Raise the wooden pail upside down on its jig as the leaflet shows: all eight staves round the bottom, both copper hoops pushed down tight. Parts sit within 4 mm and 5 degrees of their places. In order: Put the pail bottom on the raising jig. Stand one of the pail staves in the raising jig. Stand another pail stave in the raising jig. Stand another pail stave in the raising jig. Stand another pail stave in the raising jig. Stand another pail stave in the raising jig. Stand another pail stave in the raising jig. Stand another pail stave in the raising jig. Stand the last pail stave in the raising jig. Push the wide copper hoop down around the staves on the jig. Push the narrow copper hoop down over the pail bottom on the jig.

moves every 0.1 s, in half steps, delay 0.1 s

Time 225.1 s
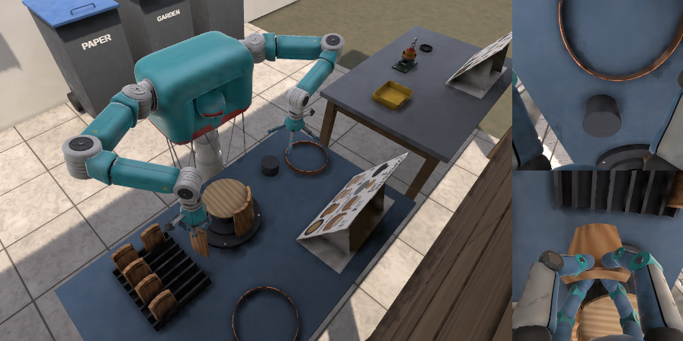C549 R459715374498600495472505596014t500486621i515500621m500514621r486500620e390653389 L541734493500600500598500478126t500605599i604500600m500396600r396500600e579662553

R567514544499424502500m501474481
R562516549502442501500m502474481
R551516549504460499500m502474481
R535514538502476499500m502474481
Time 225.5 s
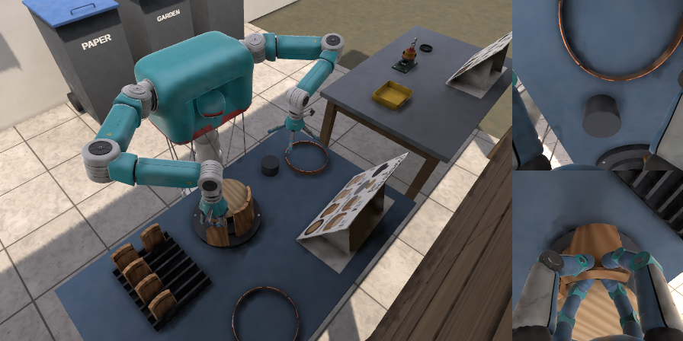C549 R472719384500600495433504574014t500486621i515500621m500514621r486500620e401656388 L541734493500600500598500478126t500605599i604500600m500396600r396500600e579662553

R523508529502486499500m502474481
R512502516m502474481
R503498505500498500500m502474481
Ri471500478m502474481
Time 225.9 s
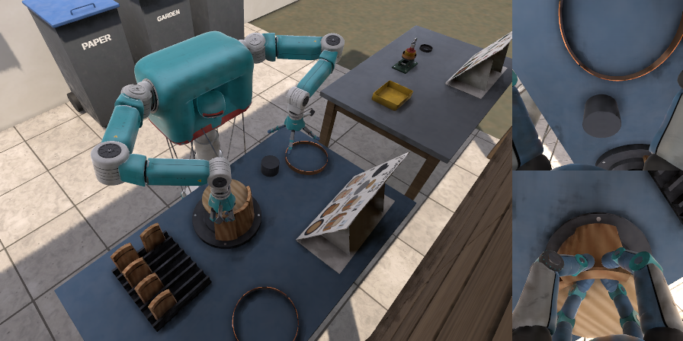C549 R476721388501600496428503570014t500486621i515500621m500514621r486500620e404657388 L541734493500600500598500478126t500605599i604500600m500396600r396500600e579662553

Rm502474481
R498498501m502474481
R495506505504504501500m502474481
R493516511506508502500m502474481
R495516511504506501500m502474481
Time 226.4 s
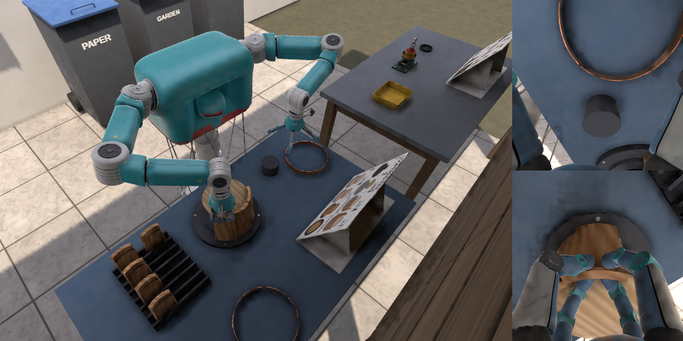C549 R475722388500600498429502571014t500486621i515500621m500514621r486500620e404658388 L541734493500600500598500478126t500605599i604500600m500396600r396500600e579662553

R497510512m502474481
R497504510m502474481
R498500508498500499500m503474481
R498500506m503474482
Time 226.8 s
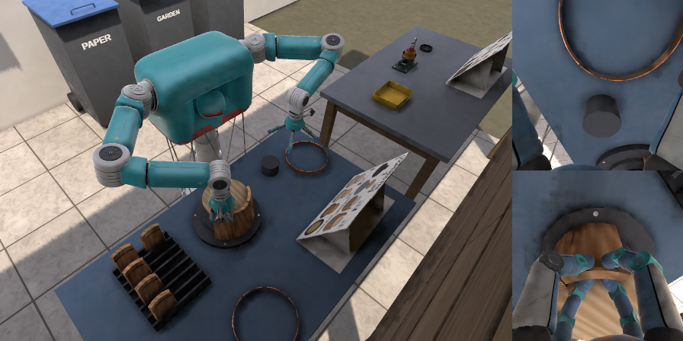C549 R475725390500600499431501572014t500486620i515500621m500514621r486500620e404659388 L541734493500600500598500478126t500605599i604500600m500396600r396500600e579662553

R498500506496500501500m503474482
R500500508494500500500t501517490m503474482
R500500508t501517490m503474482
R498500506498500499500t501517490m503474482
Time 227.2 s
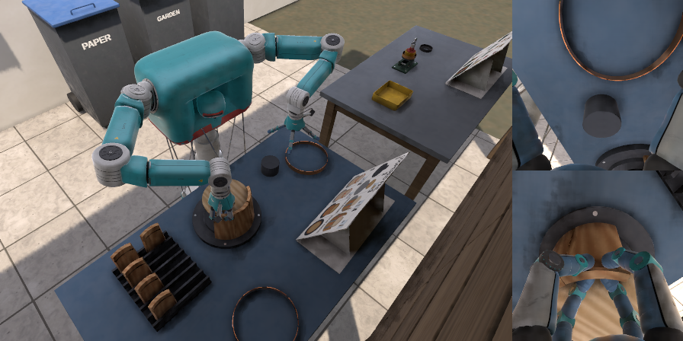C549 R475725392500600495431503572014t500486621i515500621m500514621r486500620e404659388 L541734493500600500598500478126t500605599i604500600m500396600r396500600e579662553

Rt501517490m503474481
Rt501517490m503474481
Rt501517490m503474481
Rt501513493i477500485m502480487r520500488
Rt500505498i491500496m501493497r507500497
Rt500499500i501500500m500501500r499500500
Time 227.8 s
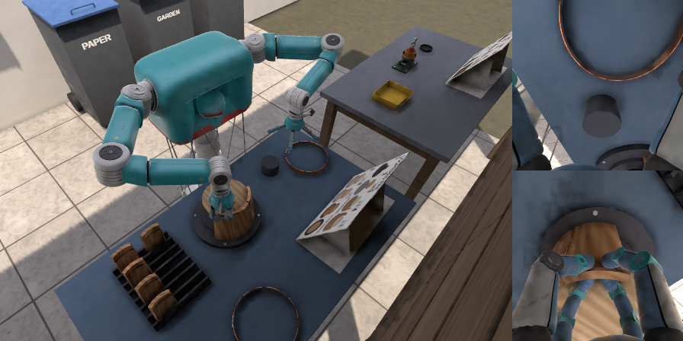C549 R475725392500600494431504572015t500485621i515500621m500514621r486500620e404659388 L541734493500600500598500478126t500605599i604500600m500396600r396500600e579662553

Rt500498500i502500500m500502500r498500500
Rt500497500i503500500m500503500r497500500
Rt500496500i504500500m500504500r496500500
Rt500486501i514500501m500515501r485500502
Rt500484501i515500501m500517501r483500502
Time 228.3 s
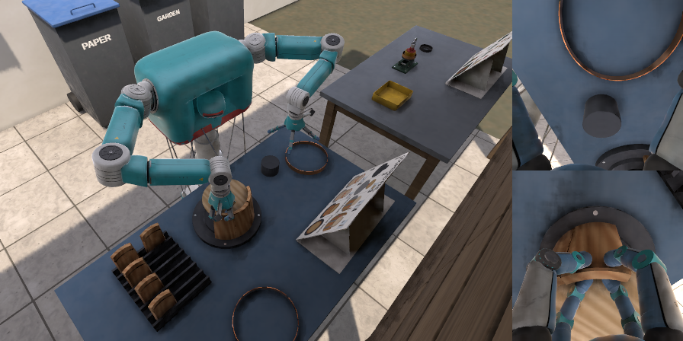C549 R475725392500600495431504572023t500481621i519500621m500518621r482500621e404659388 L541734493500600500598500478126t500605599i604500600m500396600r396500600e579662553

Rt500489502i511500502m500512502r488500502
Rt500496501i505500501
R500494500
R500482500
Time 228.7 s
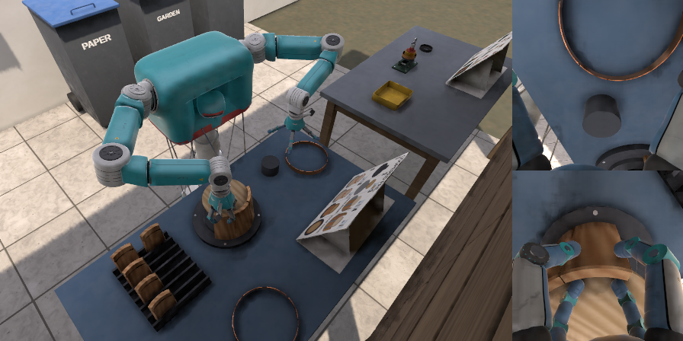C549 R475725392500600495431503572050t500468623i532500623m500532623r469500623e404659388 L541734493500600500598500478126t500605599i604500600m500396600r396500600e579662553

R498464501500504500500
R484446498500520500500
R467440493501540498500e466464504
R443458487501570498500e445468504
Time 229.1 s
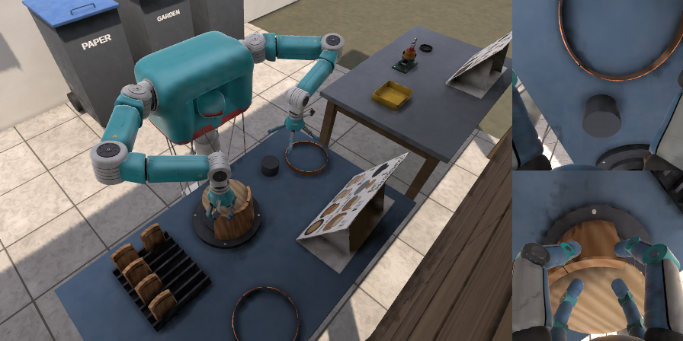C549 R473717391499600495438503579050t500468623i532500623m500532623r468500623e400654389 L541734493500600500598500478126t500605599i604500600m500396600r396500600e579662553

R425484485502592499500e433482505
R420496483502602499500e426490507
R418498481502604501500e425490511
R418498483502606501500e430492515
